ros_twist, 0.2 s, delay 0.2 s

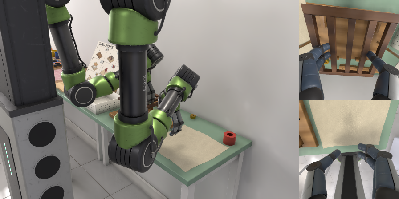R 378 -40 112, 0 0 -100, 0 -100 0, 42, tips 0 -30 145, 12 29 147, -12 29 147. L 477 238 128, 2 1 -100, 4 100 1, 87, tips 0 52 145, 12 -52 147, -12 -52 147. Base. Camera -292 -703 631, 60 70 -39, 76 -65 1

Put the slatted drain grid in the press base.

right_twist: {linear: {x: -0.002, y: 0.000, z: 0.001}, angular: {x: 0.00, y: 0.00, z: 0.00}}
right_gripper: {position: 0.042}
right_thumb: {thumb_x: 0.000, thumb_y: 0.000, thumb_z: 0.000}
right_index: {index_x: 0.000, index_y: 0.000, index_z: 0.000}
right_middle: {middle_x: 0.000, middle_y: 0.000, middle_z: 0.000}
left_twist: {linear: {x: 0.001, y: -0.003, z: -0.023}, angular: {x: 0.00, y: 0.00, z: 0.00}}
left_gripper: {position: 0.072}
left_thumb: {thumb_x: 0.000, thumb_y: 0.000, thumb_z: 0.000}
left_index: {index_x: 0.000, index_y: 0.000, index_z: 0.000}
left_middle: {middle_x: 0.000, middle_y: 0.000, middle_z: 0.000}
cmd_vel: {linear: {x: 0.000, y: 0.000}, angular: {z: 0.00}}
